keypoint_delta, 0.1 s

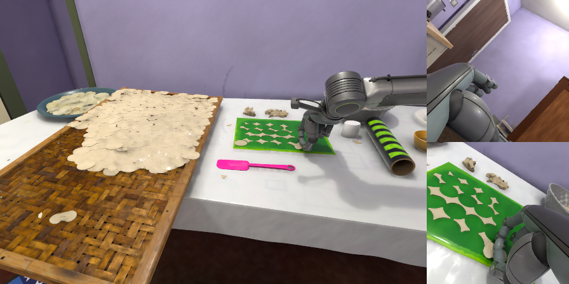R 271 407 641, -9 100 2, 20 0 98, 0, tips 22 51 128, 26 62 129, 8 54 75, -12 51 67, -26 50 61. L -170 198 -326, -77 2 64, 62 26 74, 114, tips 18 13 147, 25 -124 148, 5 -124 149, -15 -125 145, -33 -123 122. Camera 412, -1 51 86, 100 1 0

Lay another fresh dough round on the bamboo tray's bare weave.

R498471497493499497495499506t501511493i498490494m500500500r500500500l501499500 L500500500500500499500500499
